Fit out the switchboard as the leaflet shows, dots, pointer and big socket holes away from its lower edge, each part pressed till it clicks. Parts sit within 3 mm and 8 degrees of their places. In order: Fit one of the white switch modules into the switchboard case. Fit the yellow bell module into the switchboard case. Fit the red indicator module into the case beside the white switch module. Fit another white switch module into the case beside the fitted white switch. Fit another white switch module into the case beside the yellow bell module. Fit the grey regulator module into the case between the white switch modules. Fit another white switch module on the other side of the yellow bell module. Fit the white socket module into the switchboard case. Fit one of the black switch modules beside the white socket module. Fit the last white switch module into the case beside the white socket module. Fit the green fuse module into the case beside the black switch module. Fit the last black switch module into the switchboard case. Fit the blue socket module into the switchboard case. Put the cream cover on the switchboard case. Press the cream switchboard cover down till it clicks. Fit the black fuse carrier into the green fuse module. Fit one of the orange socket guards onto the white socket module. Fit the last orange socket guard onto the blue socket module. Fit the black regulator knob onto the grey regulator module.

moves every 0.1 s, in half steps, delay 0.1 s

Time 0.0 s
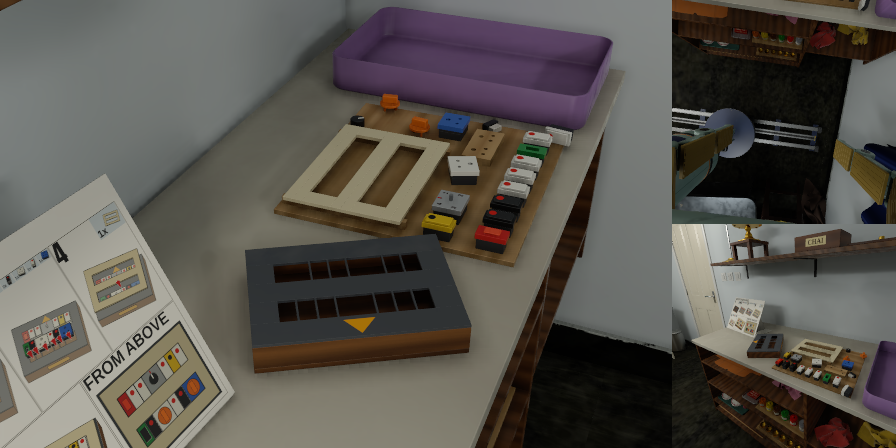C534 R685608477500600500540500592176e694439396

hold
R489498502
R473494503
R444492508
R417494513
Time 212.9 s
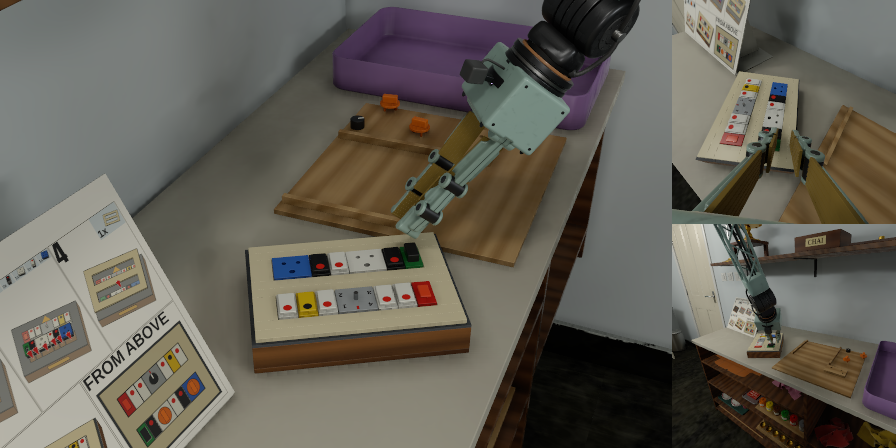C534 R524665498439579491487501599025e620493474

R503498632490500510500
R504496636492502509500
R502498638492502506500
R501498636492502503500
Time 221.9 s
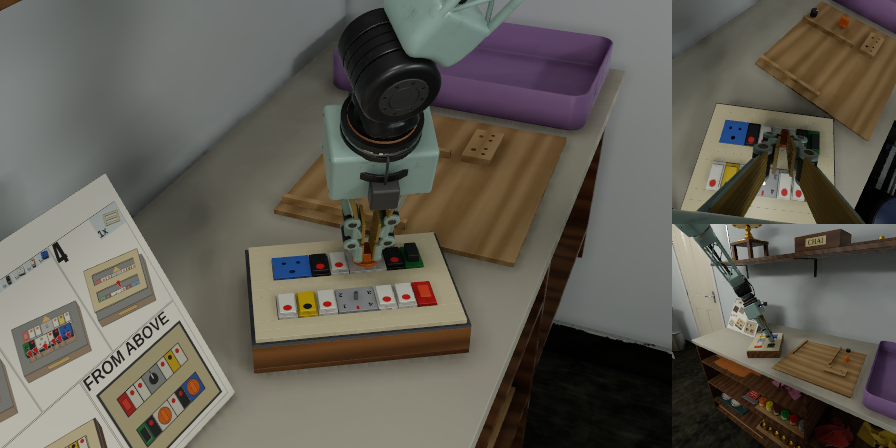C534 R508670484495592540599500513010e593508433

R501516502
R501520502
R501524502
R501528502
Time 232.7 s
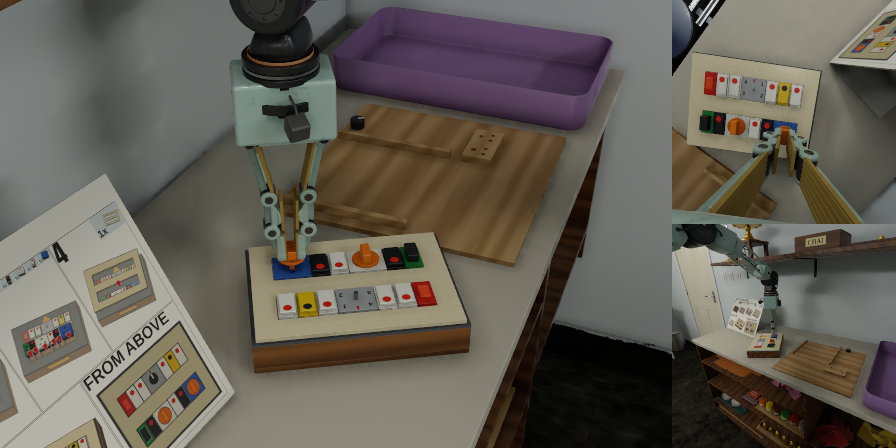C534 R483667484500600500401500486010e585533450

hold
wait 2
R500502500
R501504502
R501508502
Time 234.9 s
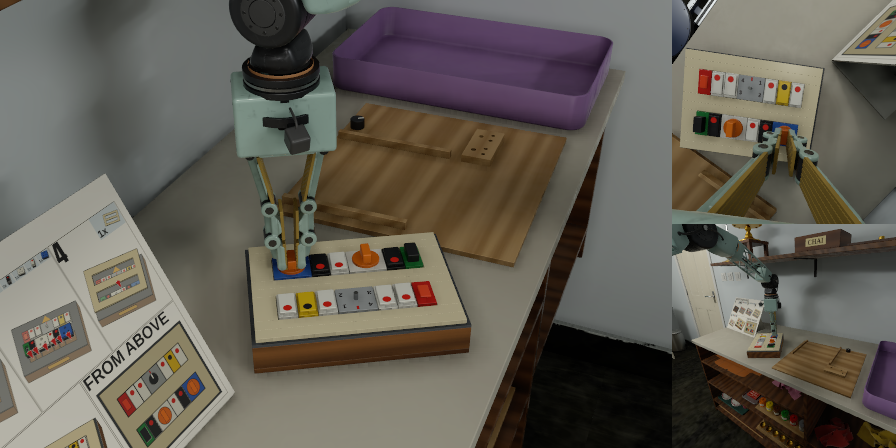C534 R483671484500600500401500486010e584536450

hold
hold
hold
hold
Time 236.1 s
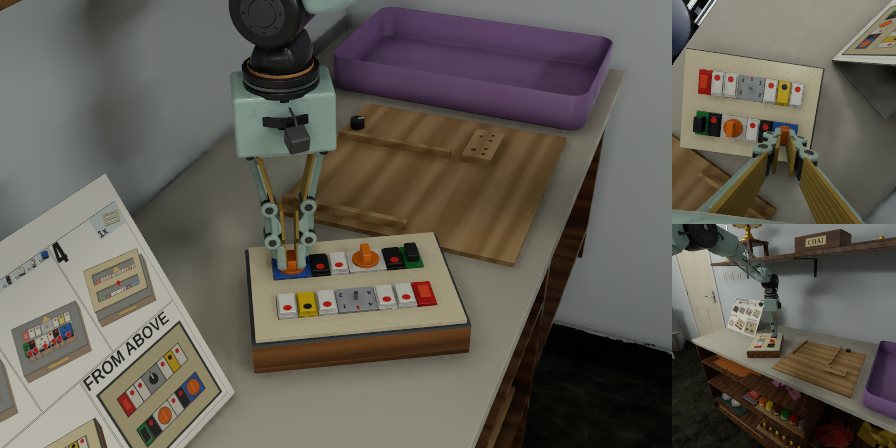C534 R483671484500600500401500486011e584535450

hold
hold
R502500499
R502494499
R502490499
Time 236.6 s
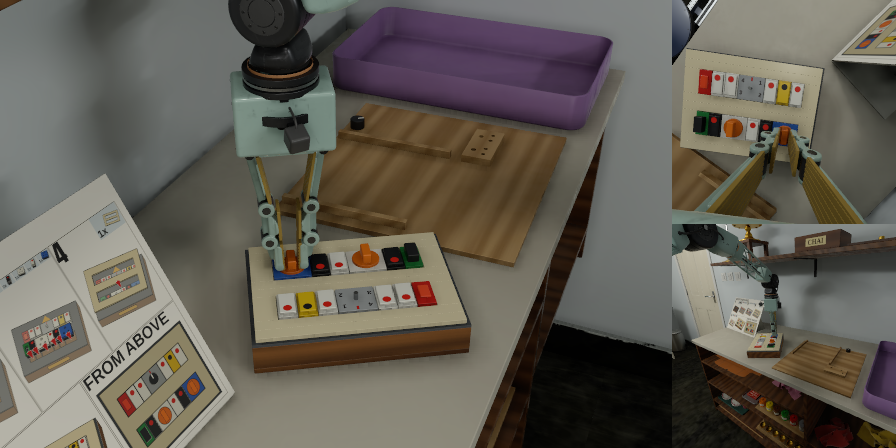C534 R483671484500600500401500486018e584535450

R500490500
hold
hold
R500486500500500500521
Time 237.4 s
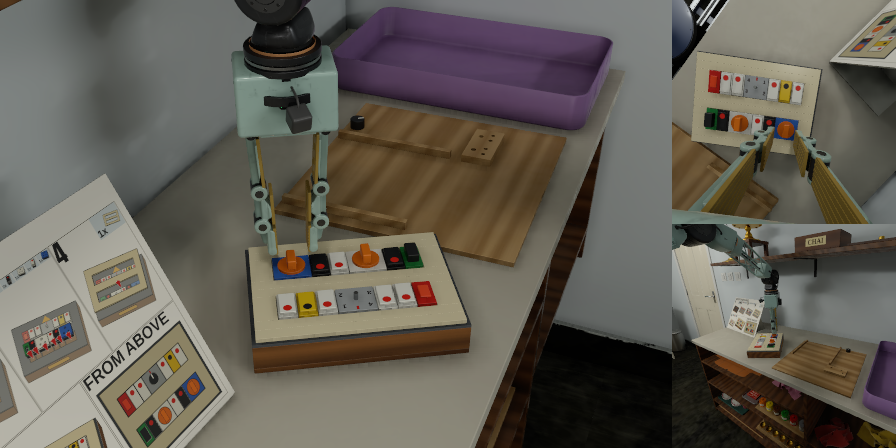C534 R483665486500600501401500486039e585532451

R521490606509498506500
R526492627511498504500
R528498633512498503500
R527500634514498505500
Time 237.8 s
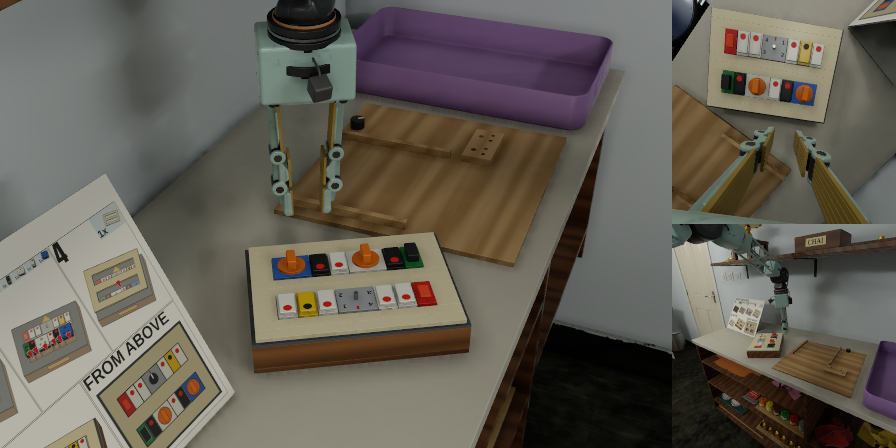C534 R488663509498600507401498485039e589531460

R528502636516496505500
R528502636516496505500
R528504636518498504500
R526506637518498504500
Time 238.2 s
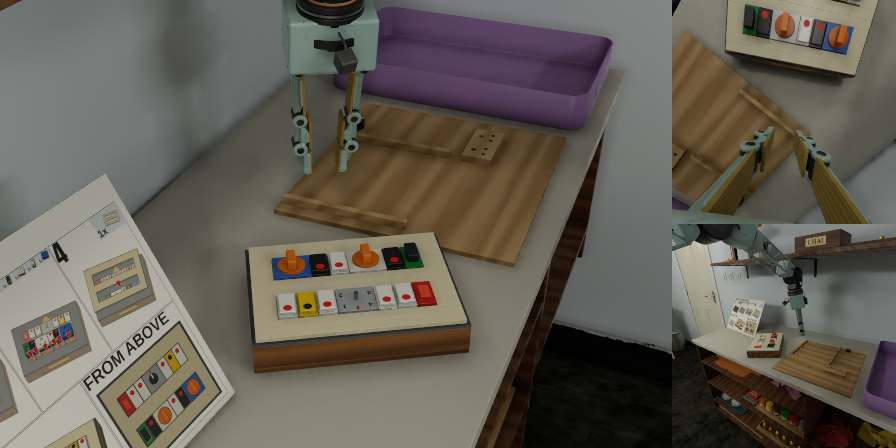C534 R494663537494599515402497483039e594533472

R526508637518498504500
R527510634517498503500
R526512637520498503500
R525514635520498503500
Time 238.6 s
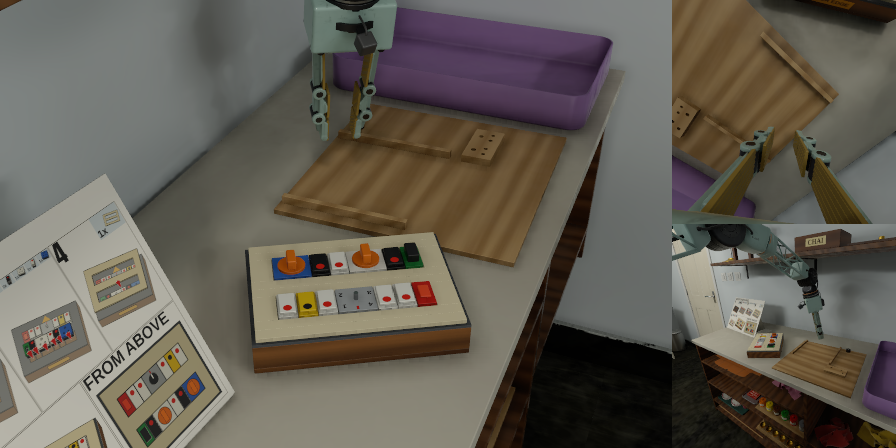C534 R499665565492597524402497481039e598539484

R527516634518498501500
R526520633520498500500
R522526621518498501500
R517532594516498501500
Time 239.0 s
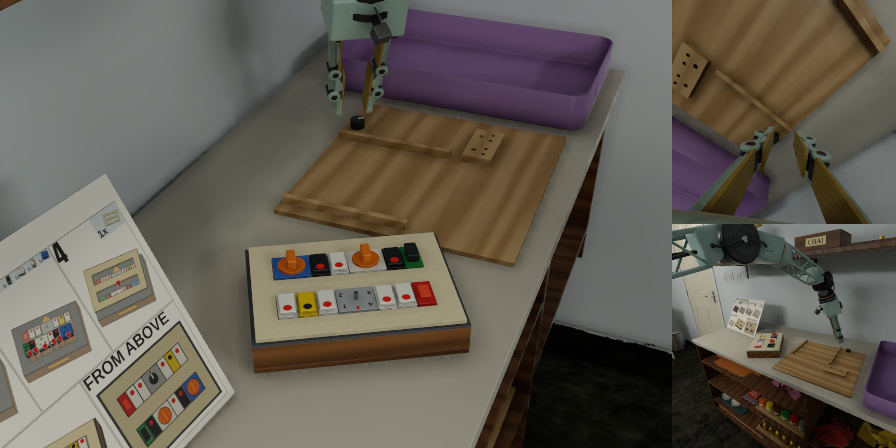C534 R505668592492594534402499479039e602551495

R510532564513498501500
R503528535
R499522513
R497514500
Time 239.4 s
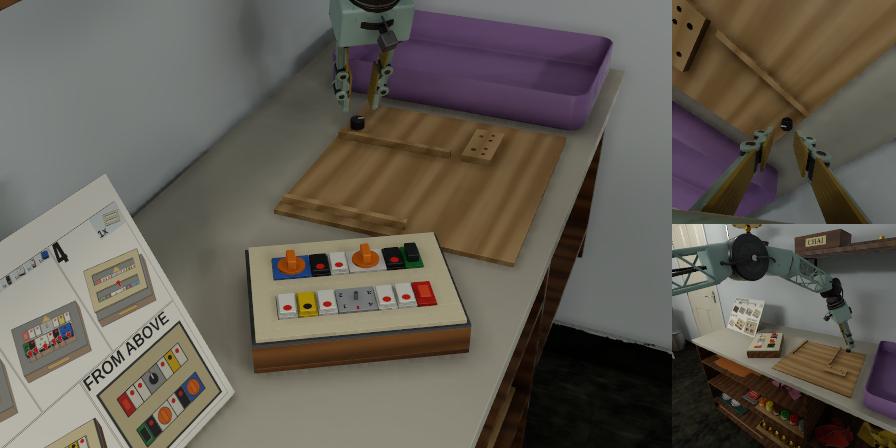C534 R507674604492592538402500478039e603562502

R498510497
hold
hold
hold
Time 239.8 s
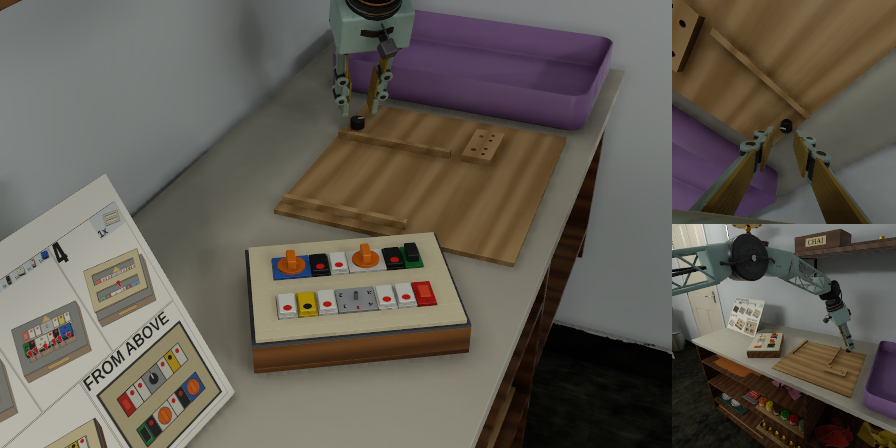C534 R507676604491591539402500478039e603562501

hold
hold
R498512501500502500500
R498522501500504500500
R498530501
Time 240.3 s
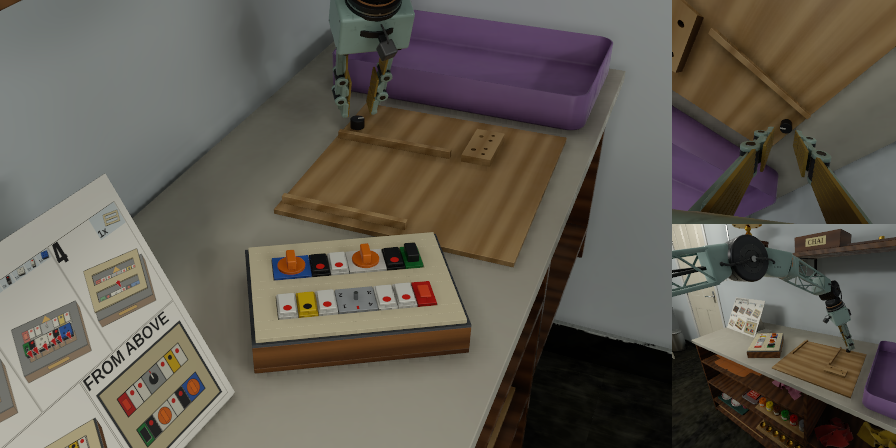C534 R507677604492591540402500479039e603563501

R500526500
R500514500
R500506500
hold
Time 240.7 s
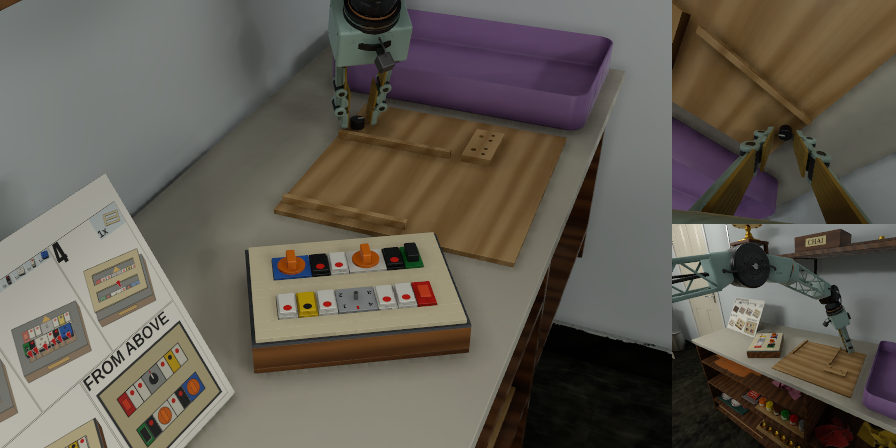C534 R507681604492591540402500480039e602568501

hold
R500502500500500500477
R500500500
hold
hold
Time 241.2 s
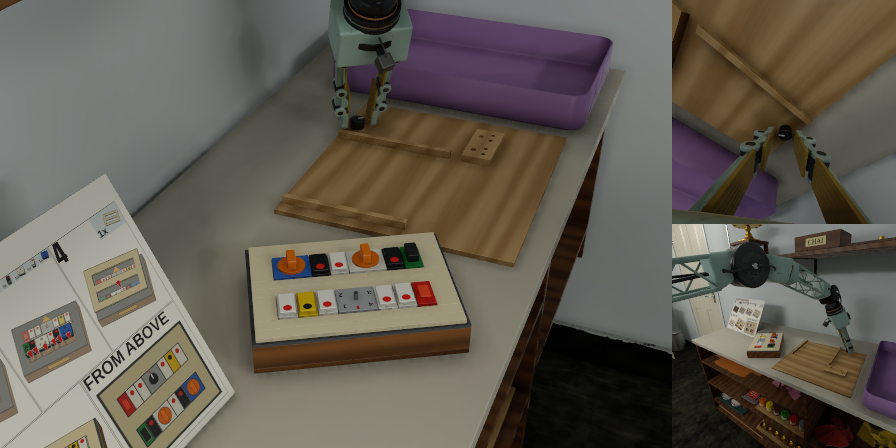C534 R507681604492591540402500480036e602567501

hold
hold
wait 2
R501484494500502500500
R500468483500504500500
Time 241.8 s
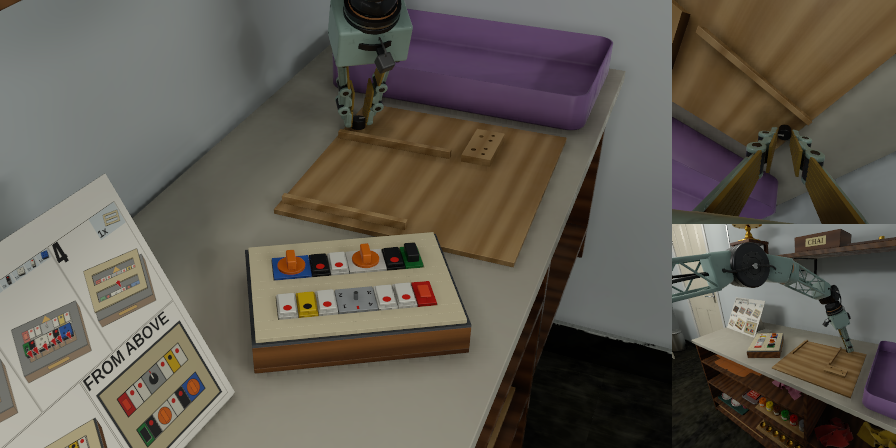C534 R507681604492591540402500480024e602567501

R499452451497514502500
R500452418491524504500
R500458388485534503500
R498462372482540503500
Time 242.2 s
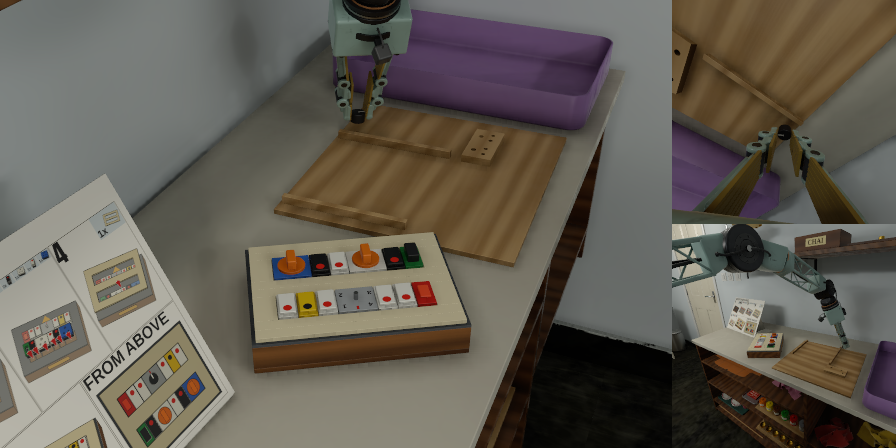C534 R507674595493592539401497489024e602554497

R497472368482544499500
R499478367483546497500
R498482365483548497500
R498484365485548496500
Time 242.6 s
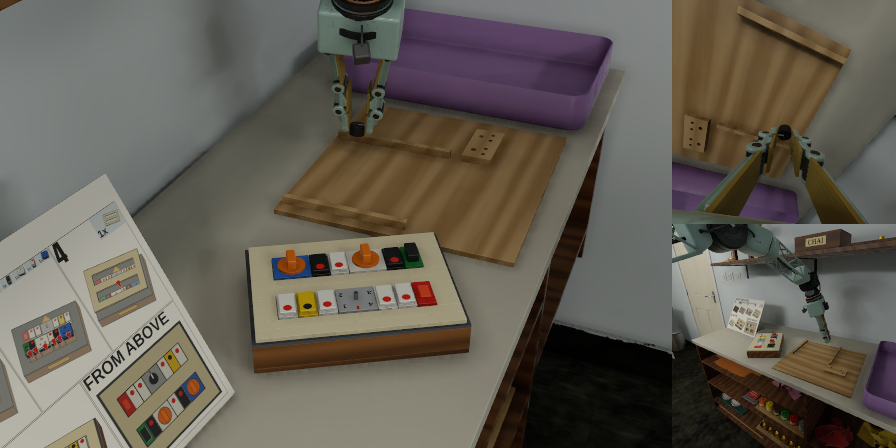C534 R506667569499595532402493518024e598539484

R496486364486548495500
R496488364488548494500
R498490362490548493500
R498492362491548492500
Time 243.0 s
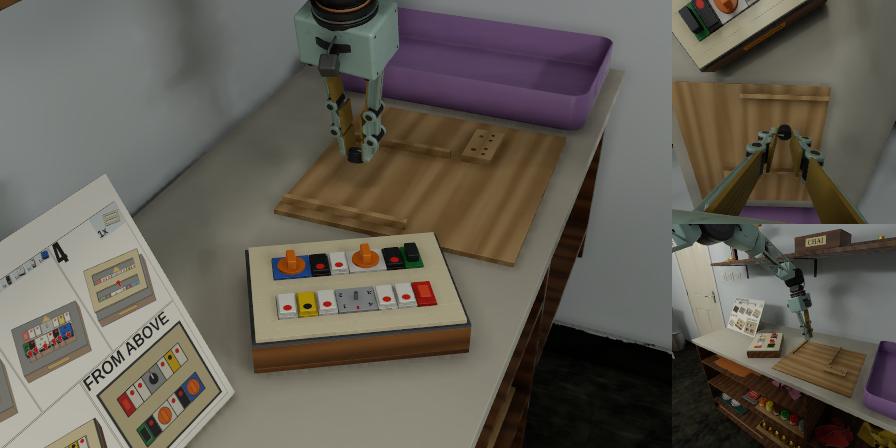C534 R506664541509597524414495550024e594533472

R496494364493550490500
R498494365494550489500
R496496364496548488500
R495498362498548487500
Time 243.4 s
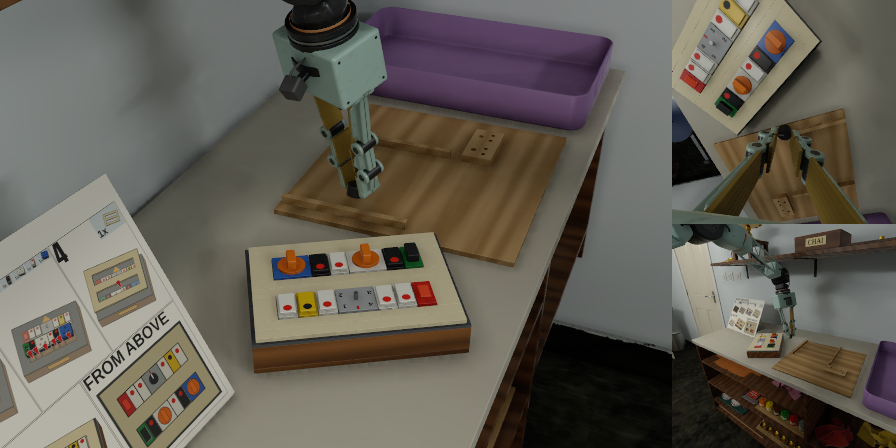C534 R505662513519597516436500577024e589531459

R496500364499546486500
R498502365501546484500
R497504371504544485500
R496508384505540486500
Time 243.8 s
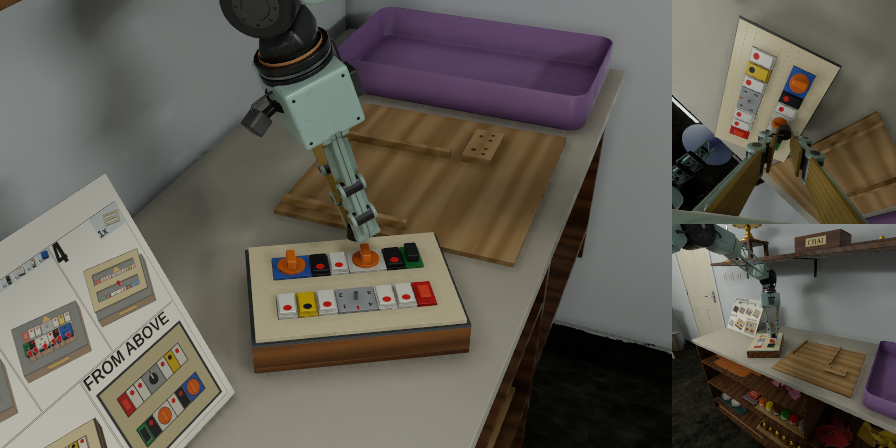C534 R505662486531595510464502593024e583535446

R498514412503530488500
R500516443501520492500
R499520471
R500516490
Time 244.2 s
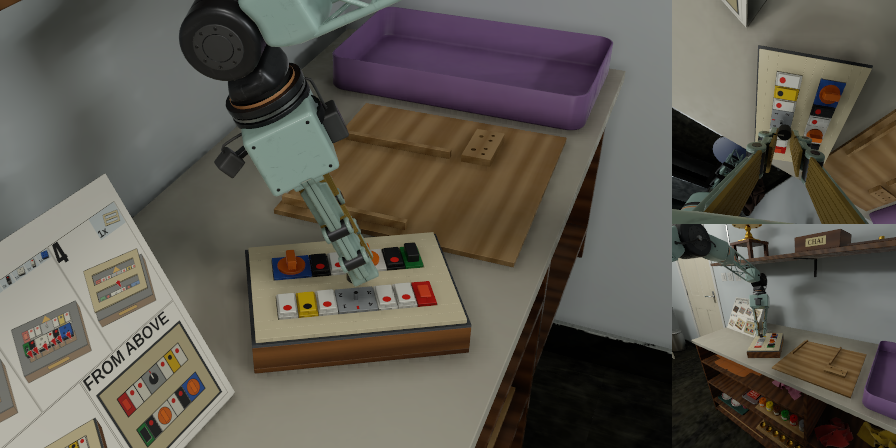C534 R504664467539592507485499599024e578542437

R499514498
R500510500
hold
hold
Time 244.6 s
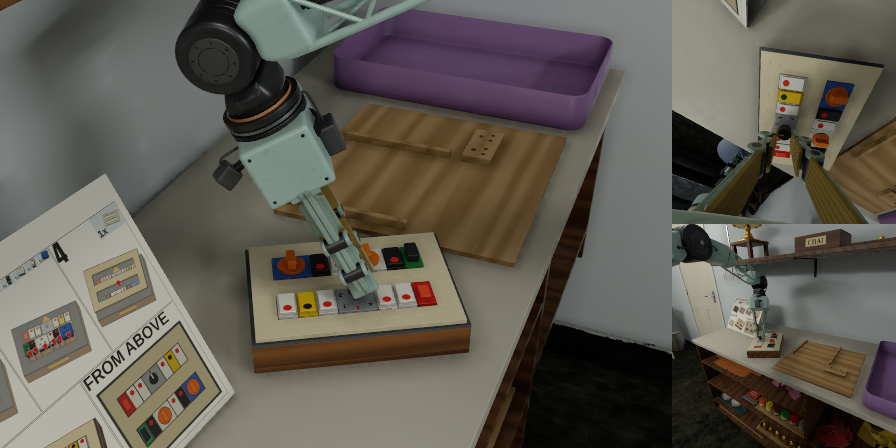C534 R504666466540591505487500599024e577545437

R500500500
hold
R500502500
hold
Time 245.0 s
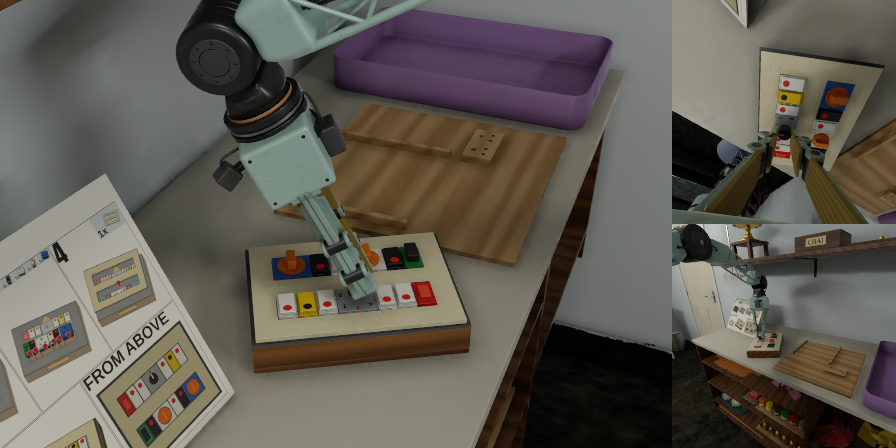C534 R504667465540592505487500599024e577544437

hold
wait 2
R498502501
R497504502
R498508501
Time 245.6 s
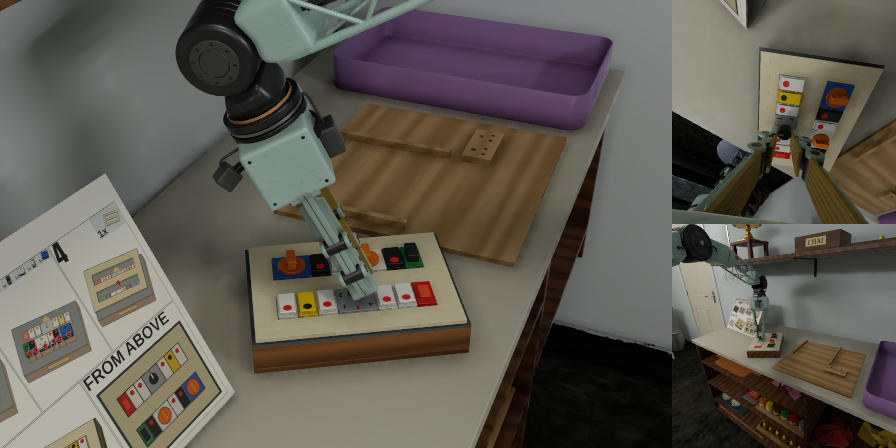C534 R504667466540592505487500599024e577545437

R500510500
R500510500
R500510500
R500510500
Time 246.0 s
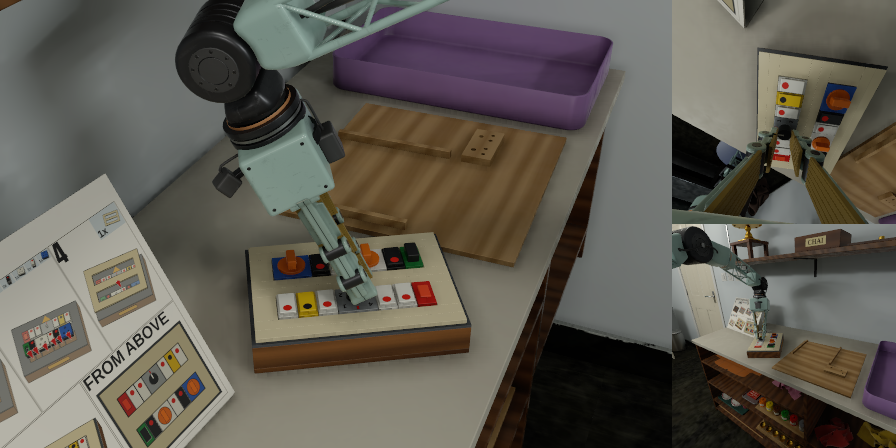C534 R504669466540592505487500599024e577546437

R500512500
R500514500
R500518500
R500522500
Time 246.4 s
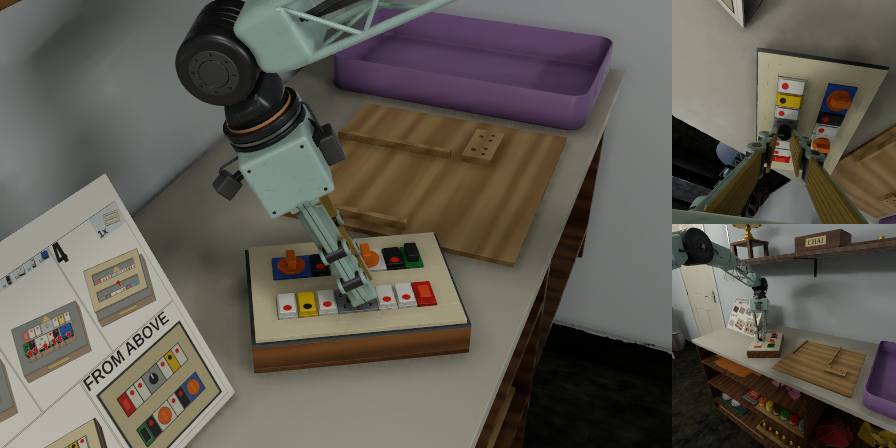C534 R504670466540591505487500599024e576547437

R500526500
R500530500
R501532502
R501530502
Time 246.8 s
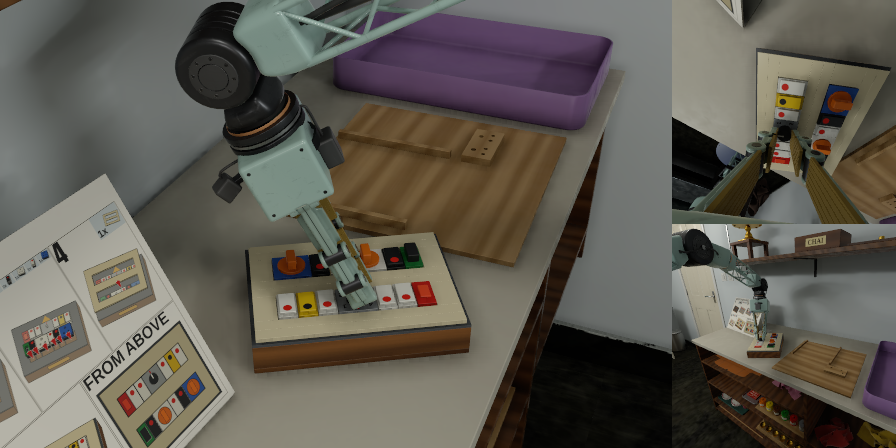C534 R504671466540591505487500599025e576548437

hold
hold
R498504501
hold
hold
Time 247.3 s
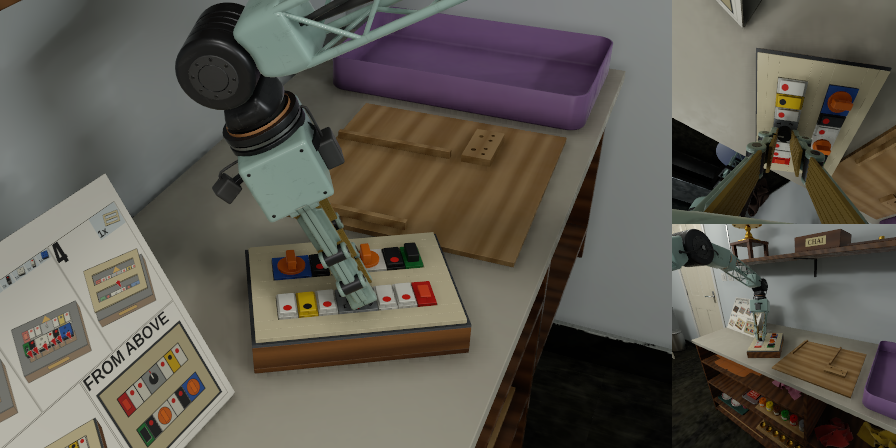C534 R504671466540591505487500599025e576548437

hold
R500500500
hold
hold
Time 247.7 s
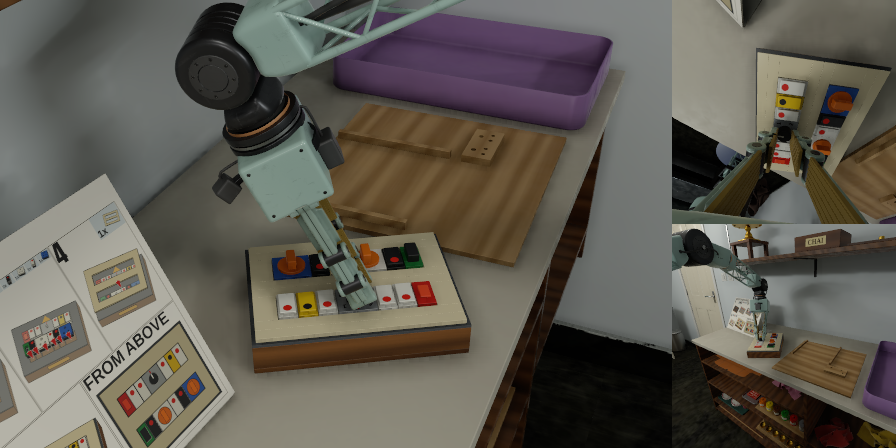C534 R504671466540592505487500599025e576548437

hold
R500500500500500500510
R500500500500500500509
hold
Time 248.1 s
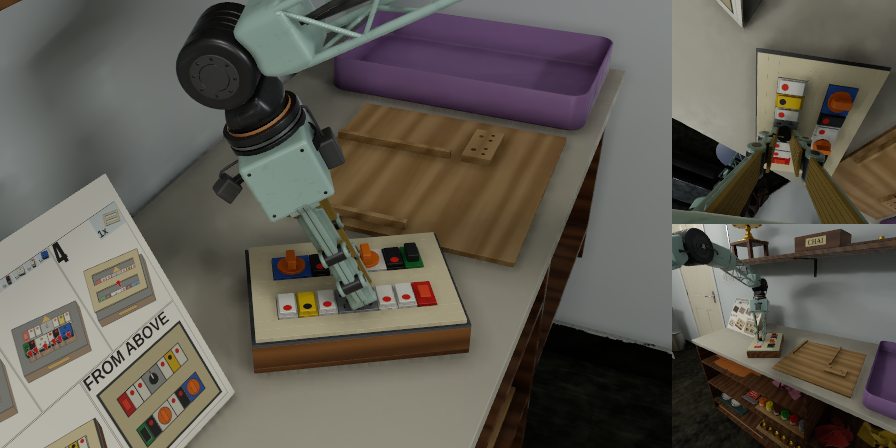C534 R504671466540592505487500599025e576547437

hold
R500504500
R501514502
R501520502
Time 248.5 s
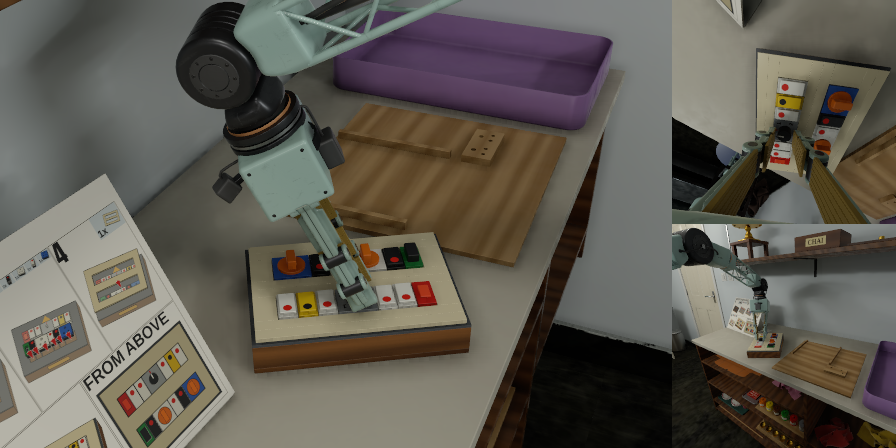C534 R504671466540592505487500599034e576547437

R503510500
R507494500
R521468495
R539444489
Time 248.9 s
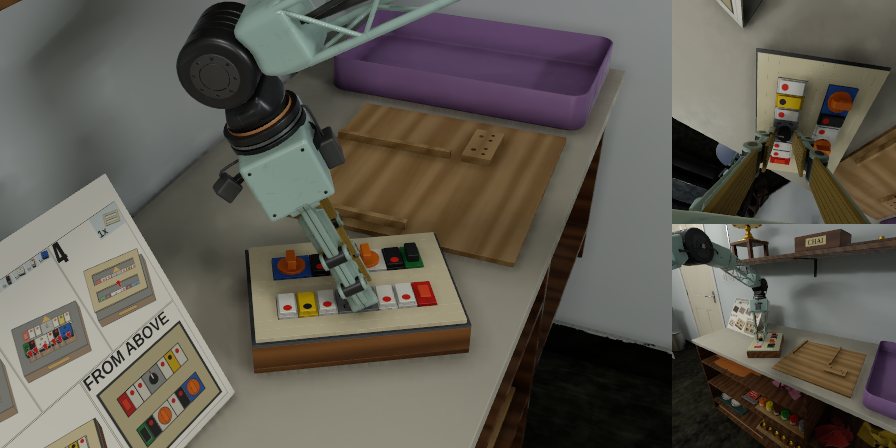C534 R504670466540592505487500599034e577547437

R565436480
R587450476
R591464475
R579472476
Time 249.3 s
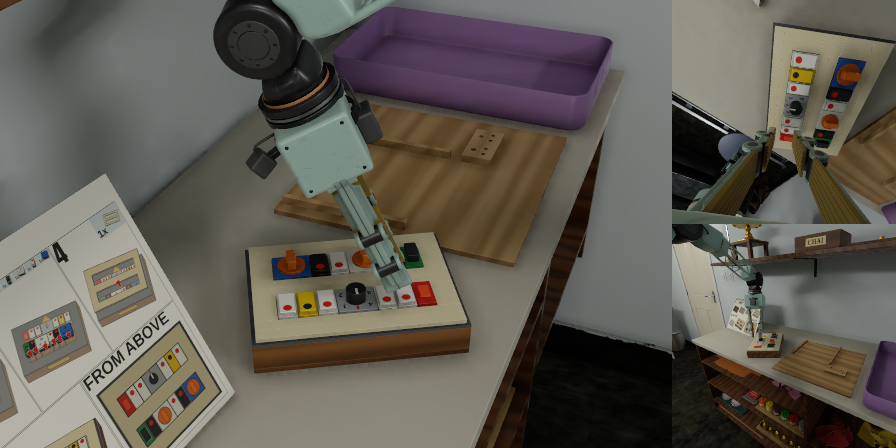C534 R516660462539592506486500599034e584525435

R559480482
R541486488
R519494496
R506500498
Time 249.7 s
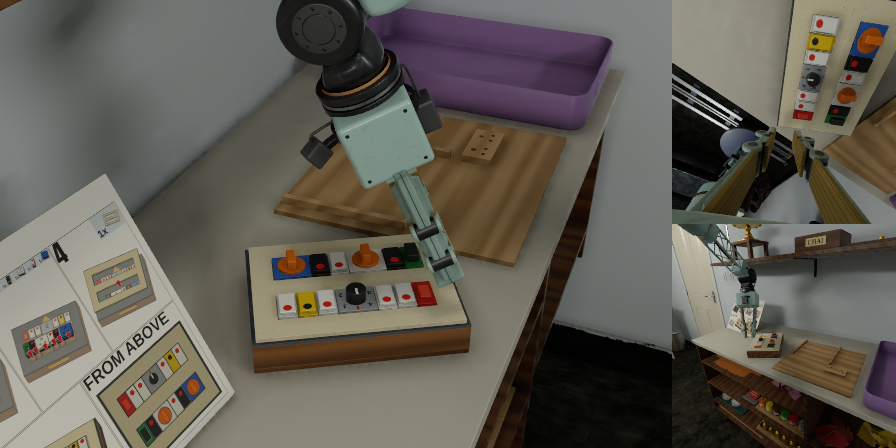C534 R530655458538592506486499599034e591510433

hold
R500500500
hold
hold
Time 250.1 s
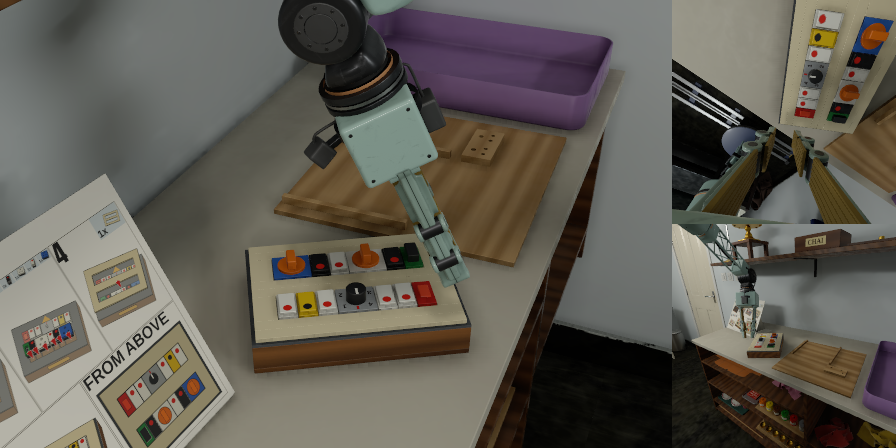C534 R530655458540592505487500599034e591510433

hold
hold
hold
hold
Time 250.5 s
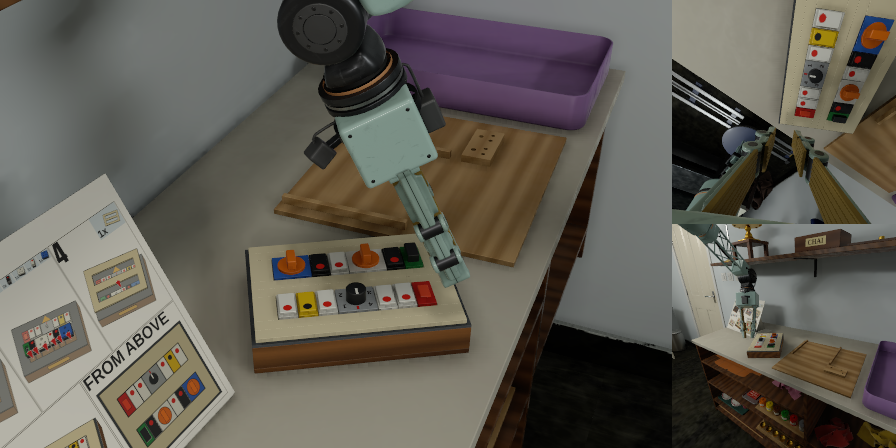C534 R530655458540592505487500599034e591510433

hold
hold
hold
hold
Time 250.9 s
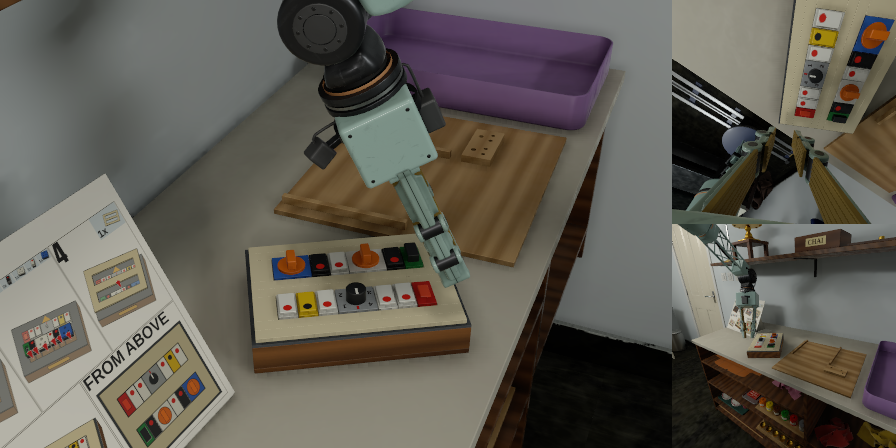C534 R530655458540592505487500599034e591510433

done
